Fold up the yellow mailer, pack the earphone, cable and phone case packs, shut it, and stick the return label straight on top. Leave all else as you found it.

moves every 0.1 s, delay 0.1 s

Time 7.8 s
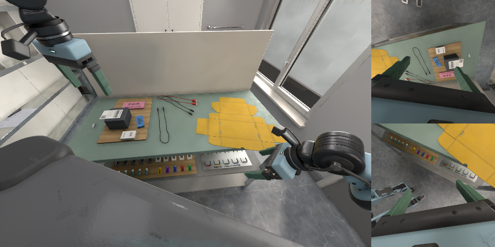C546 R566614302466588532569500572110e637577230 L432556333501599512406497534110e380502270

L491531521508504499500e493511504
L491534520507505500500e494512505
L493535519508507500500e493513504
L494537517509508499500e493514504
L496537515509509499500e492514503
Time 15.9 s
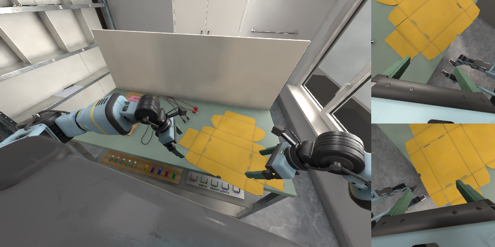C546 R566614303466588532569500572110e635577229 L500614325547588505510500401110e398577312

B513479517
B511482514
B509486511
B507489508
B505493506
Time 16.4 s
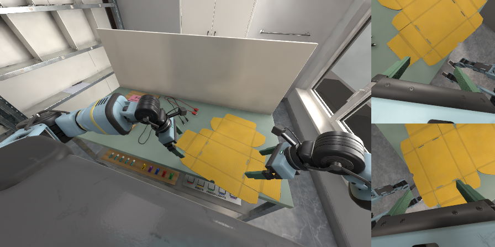C546 R566614303466588532569500572110e637577230 L500614325546588505510500401110e398577311

hold
hold
hold
hold
hold
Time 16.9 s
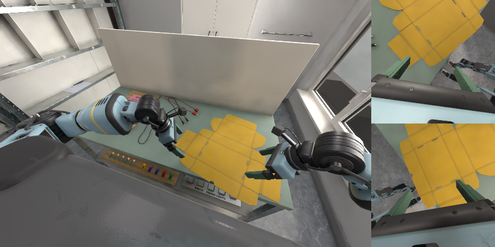C546 R566614303466588532569500572110e637577230 L500614325547588505510500401110e399577311

R512512511501500501478 L512510514500500499482
R522524522502500502460 L522519528500500498463
R527530526502500503460 L527524534500500498500
R527528526502499503460 L527522534501499497462
R526527525503499502462 L526523533501499497500
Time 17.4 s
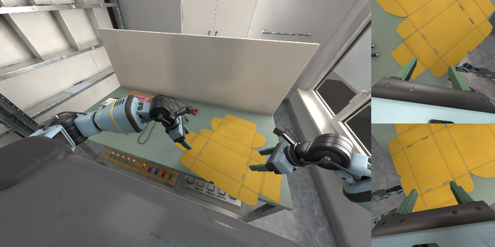C546 R575624311463586534569501572075e637579228 L509621337549587505510500401072e406581314

R526527525503500502460 L526523532501500497472
R526528525502500502469 L526522533501500497500
R526527525503500502462 L527522533500499497477
R526528525503500502500 L527522534500499497500
R524526523502500502500 L527522533501500497478
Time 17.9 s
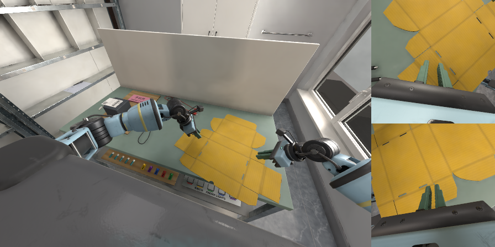C546 R589639325459583538568500573003e633585231 L524634356554584505511499401018e423588318

R514515514 L526521533
R505505504 L524520531501499498500
R501500500501500500500 L515512519501499498500
L505504506
hold
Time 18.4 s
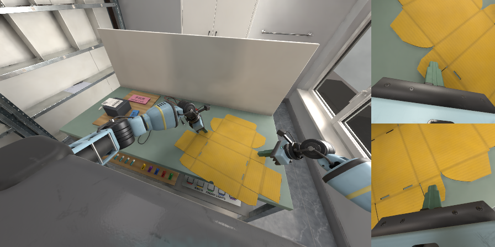C546 R595645331458582539568500573000e630588234 L535643370557582506512500401000e442591319

R499500500
hold
hold
R501507500 L501506501
R501513499 L501512502
R501511499 L501510501
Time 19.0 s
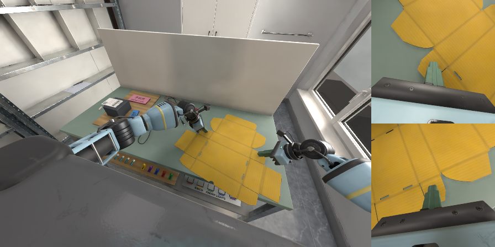C546 R595646331458582539568500573000e630589234 L535643370557582507512500401000e443591319

R499504500 L498505499
R493503499 L488505490
R486503498 L476505481
R481503496 L470505476
R479503495499500500500 L469505475
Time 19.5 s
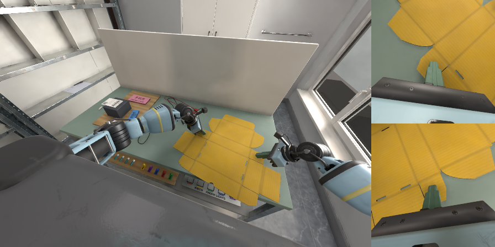C546 R592648330458582540568500573000e629590234 L530645367558581508512501401000e436593318

R479503496 L470505475
R479503496 L470505474
R478503496 L470505474
R477503496 L470504474
R477503496 L471504473
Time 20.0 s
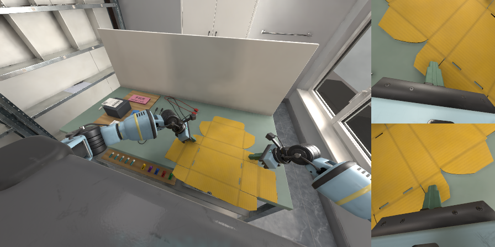C546 R581648328458582540569500573000e628592234 L514645352558581508512501401000e412594311

R478503496 L473504475
R486503497 L483504483
R494503499
hold
hold
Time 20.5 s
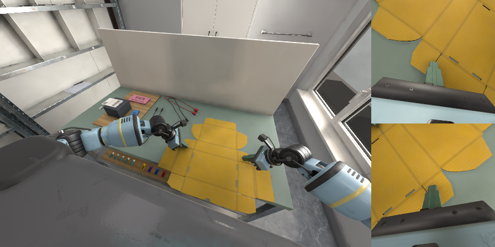C546 R575648326458582540568500573000e628593235 L505645344558581508512501401000e404592307

R497503495 L498504495
R495503490 L496504490
R494504486 L495504488
R495504486 L496504488
R496504491e503497496 L497504491
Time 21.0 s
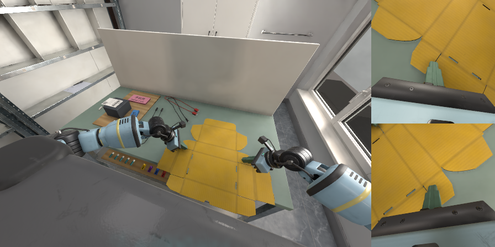C546 R573648323458581540569500573000e629593231 L504645341558581508512501401000e402592306

R498504496
hold
hold
R499494498 L500489499
R498486496500499501519 L500477502499501500500
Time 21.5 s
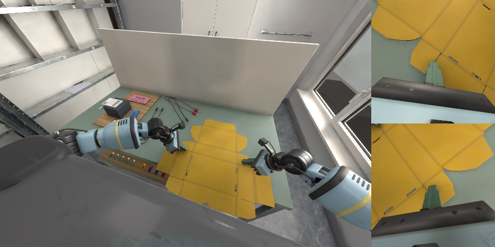C546 R573648321458582539568500573000e630592231 L504645340557582507512500401000e401592306

R492486489503495505500 L500476518500504494500
R485495478505490509534 L498488531500507490500
R482500473506488512500 L497493539500509487500
R482500473507488512525 L498493540500509486500
R481501473507488512500 L498494540500509487500
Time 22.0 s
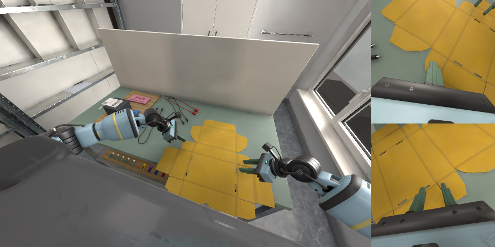C546 R566644311441572538557503582046e633592221 L503636354569572500501499400000e404590308

R480501473507487512524 L499494536500508488500
R482501473507487512500 L500496522500505492500
R482500473507488513524
R481500472507488513500
R482500474507488511500
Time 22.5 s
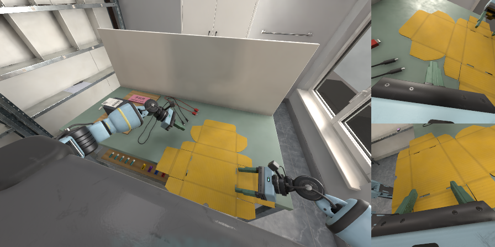C546 R557644298421553531538502592091e632596213 L502634366579561493491500400000e410593310

R488500484504492507500
hold
hold
R501501500500500500500
hold
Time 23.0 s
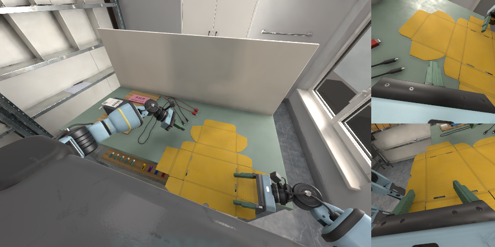C546 R552644291413542525527500596096e630600209 L502634366578562493491500400000e410592310

R500500500
hold
hold
L499501501
hold
hold
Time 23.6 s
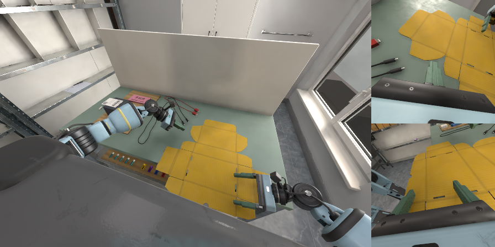C546 R552644291413542525527500596096e630599209 L502634366578562493491500400000e410593310

hold
R500508500501500500500
R499514500502500499500 L500500501
R499511500506500498500
R500505500510500497500
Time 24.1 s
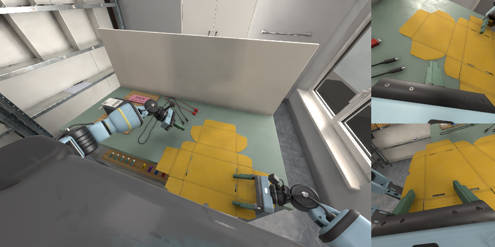C546 R552647291413542526527497596096e629601209 L502634367578562493491500400000e410593310

R500503498514500495500
R500504498517500494500
R500504498518500493500
R500504499517501493500
R501504500516501494500
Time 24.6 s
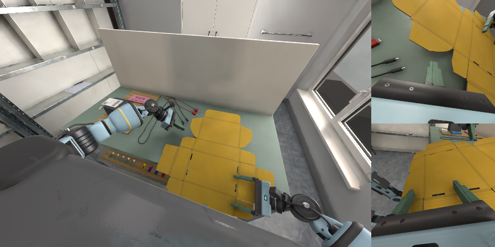C546 R552648290417541538526467591096e628602203 L502634367578562493491500400000e411593311

R501504500514500495500 L504500499
R501504500509500496500 L522501495500501498500
L539501490499502495500
L538495491499502490500
L526487494498502485500
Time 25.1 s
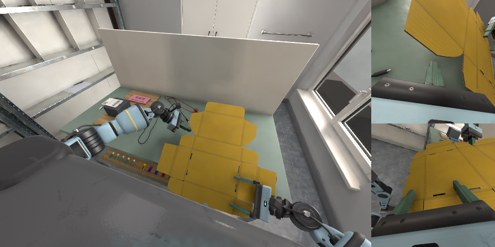C546 R552648290419538545523451584096e627604199 L513634364582557491489500401000e416595312

L518485495498502483500
R501502502498501500500 L515487496498502483500
R501501502493501502500 L512490497498502485500
R502500502487500504500 L509491497498502487500
R502500502483500505500 L505493497499503492500
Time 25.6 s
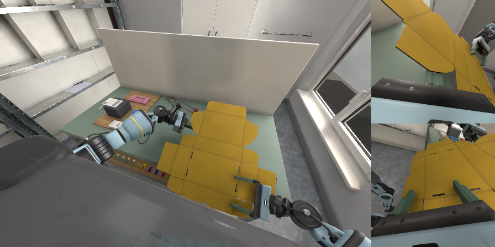C546 R552648290418539543525457587096e627604199 L521627362594531486485500401000e422602308

R501501501481500505500e506493517 L501496496499504497500
R501502501480500505500 L501496495500504499500
R501503502480500505500 L501497495500503500500
R500504502481500505500 L500496495500503500500
R500506501483500504500 L500497495500503500500
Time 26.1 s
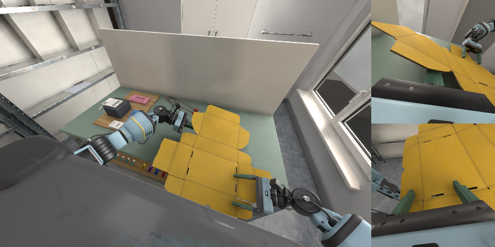C546 R552646291414541529527490596096e629601207 L522624359595526480479500402000e424603308

R499509499488500503500 L500497496500503500500
R498512498 L501498497500503500500
R497514497 L502495499499505499500
R497516497496499499500 L503490498499508499500
L498484487500508501500
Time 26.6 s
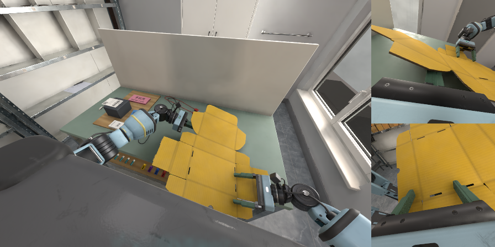C546 R553646292412540527528499596096e629601210 L522623358593525473472500404000e426602310

L491481473502507504500
R497517497 L487484462502505506500
L488489458502502506500
L489498458502501506500e464494488
L489504462501501505500e469494488
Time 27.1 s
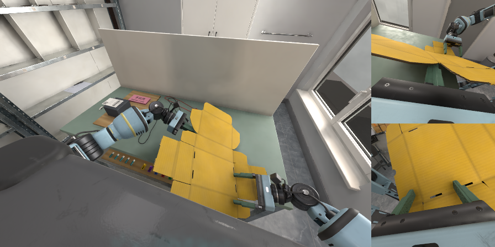C546 R553646292411538525526497597096e629602210 L517616342588535468465501406000e414599308

L491511463500502503500
L496518465500502502500
L495514481
L496516488
L499516487
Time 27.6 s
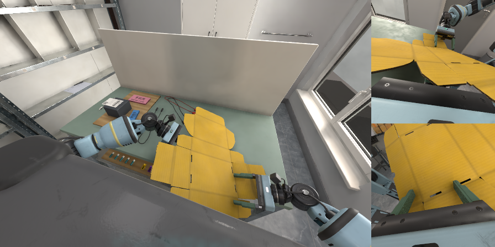C546 R553646291411539524526499597097e629602210 L511622327586539468465500406000e401598301

L502512488
L508500501501498501500
L514489517501496501500
L518486534501497502500
L517490548502498504500
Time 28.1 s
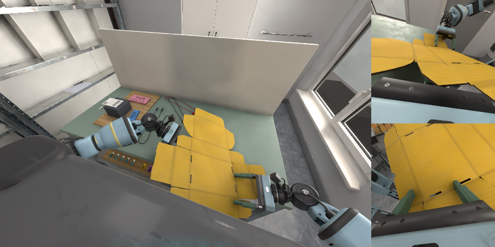C546 R553646292411539525527500596097e629602211 L512622330587539469466500406000e401599301

L515498555502499505500
L511508553502499506500
L506514544503499507500
R496514498 L497515533503499506500
R496505497 L480509520501500504500
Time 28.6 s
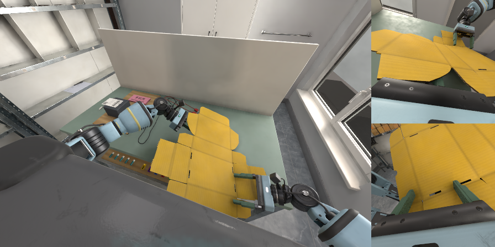C546 R553647292412539526529501596096e629602210 L517624354582549472467500406000e419595313

R495497500497498496484 L465500508501500502510
R486495515496499490500 L457494495504499500500
R479496532496500485478 L458494482507499499516
R477498541495500483500 L469498467508499499500
R478500541495501482484 L483502454507499498511
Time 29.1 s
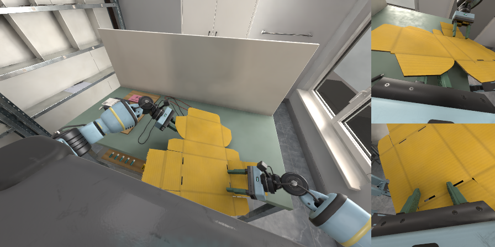C546 R547645300419554523528501596066e629600219 L499623352582553477469508405021e406592308

R478500541495501482500 L494504448507500498500
R480501538496501484500 L500504447508500499510
R488508524498501490500 L504506447508499499500e474489481
R494515511 L509509443508500499511
R495521506 L516513439508501499500
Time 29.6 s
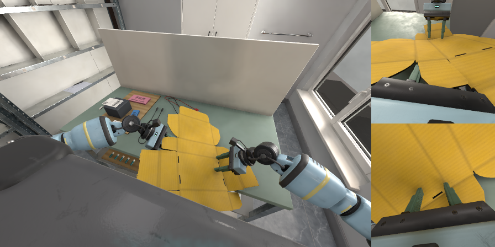C546 R539644317436575517527502596052e620595246 L495624326583554488472522407048e385587294

R493524506 L522513438508502499510
R502502502500500500500 L502500521496502501500
hold
R499504506 L496491538
hold
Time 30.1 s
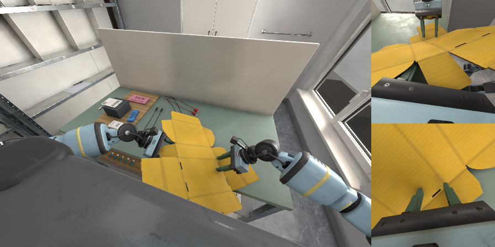C546 R539644316435575513525505597051e619594246 L494624321584553489473524407063e380585289

hold
hold
R500503499500501501503
R500503499
hold
